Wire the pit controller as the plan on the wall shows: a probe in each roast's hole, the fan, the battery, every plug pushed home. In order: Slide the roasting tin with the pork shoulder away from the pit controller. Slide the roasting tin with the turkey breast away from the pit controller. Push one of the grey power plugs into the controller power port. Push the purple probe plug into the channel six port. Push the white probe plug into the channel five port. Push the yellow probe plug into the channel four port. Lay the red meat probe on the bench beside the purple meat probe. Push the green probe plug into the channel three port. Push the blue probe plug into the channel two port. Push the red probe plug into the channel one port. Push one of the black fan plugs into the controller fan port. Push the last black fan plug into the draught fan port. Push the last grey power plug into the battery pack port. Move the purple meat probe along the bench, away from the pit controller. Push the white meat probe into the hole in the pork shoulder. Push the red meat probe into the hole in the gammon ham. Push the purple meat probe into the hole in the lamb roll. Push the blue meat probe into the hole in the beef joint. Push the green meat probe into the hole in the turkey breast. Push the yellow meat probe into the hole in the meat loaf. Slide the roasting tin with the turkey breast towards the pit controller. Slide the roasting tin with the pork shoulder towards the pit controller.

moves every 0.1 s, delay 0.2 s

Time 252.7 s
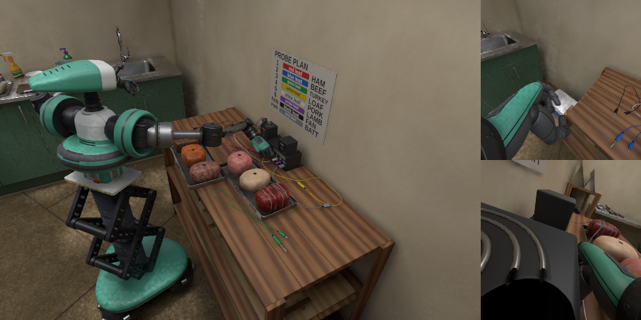C535 R539721572541591495536479409000t511538604i518558609m506546562r490543555l478542550e468660528 L346666661559581494496496400011t517472606i517434608m506456574r490460566l479461560e245651599

R506500503
R504499503
R502498504
R502499504
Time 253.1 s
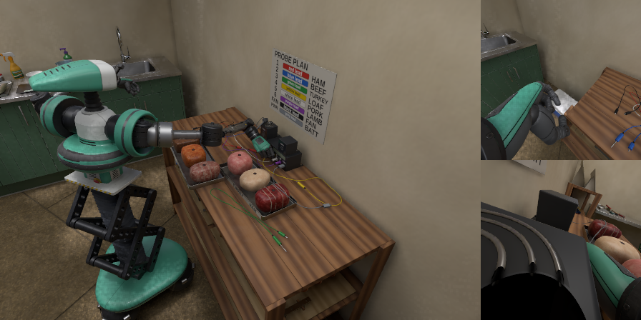C535 R540721572541591495537479409000t511538605i518558609m506546562r490543555l478542550e468660528 L346666662559581494496496400011t517472606i517434608m506456574r490460566l479461560e245651599

R502500504
R501500501
R499500499
hold
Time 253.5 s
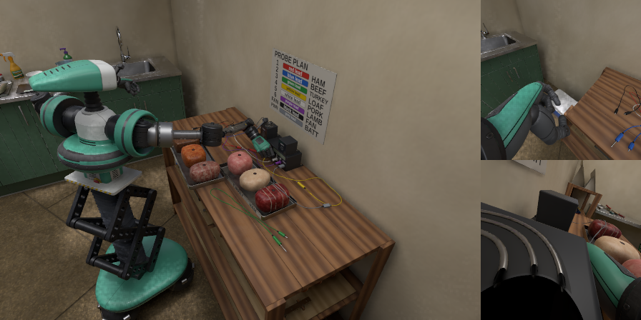C535 R540721572541591496537479409000t511538605i518558609m506546562r490543555l478542550e468660528 L346666662559581494496496400011t517472606i517434608m506456574r490460566l479461560e245651599

hold
R500499500
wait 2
R499499500
R498499499
hold
